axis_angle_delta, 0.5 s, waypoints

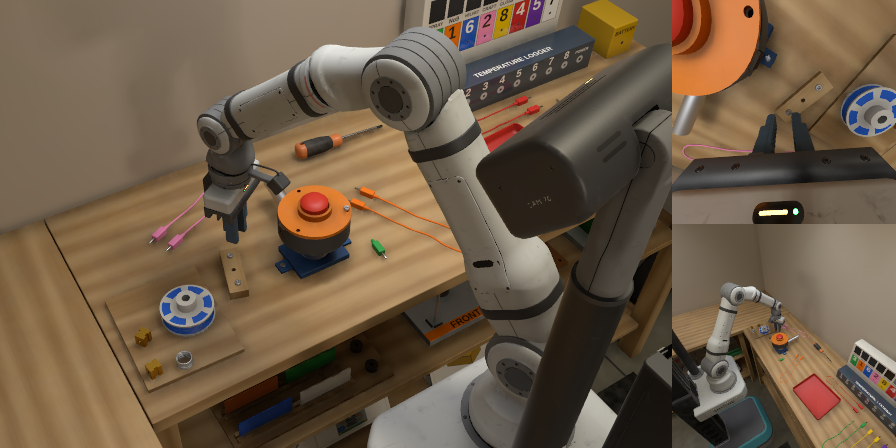R 559 197 931, 0 0 -100, -59 81 0, 20. Base. Camera -334 593 1920, 59 -39 -71, -53 -84 2

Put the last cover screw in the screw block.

position: -2.8 -6.0 6.7; rotation: 0.01 0.00 -1.00 57.3
base: 0.0 0.0 0.0
